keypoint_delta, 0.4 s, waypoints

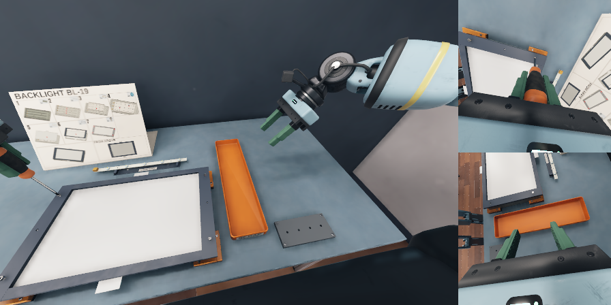R 118 280 362, -64 76 -11, -18 -1 98, 62. L -543 299 251, 1 100 1, -21 -1 98, 29. Base. Head -10 45. Camera 495, 0 70 71, 100 0 0

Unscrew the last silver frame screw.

R500500501499499498499500498 L500492501505501469494500526 B500500500
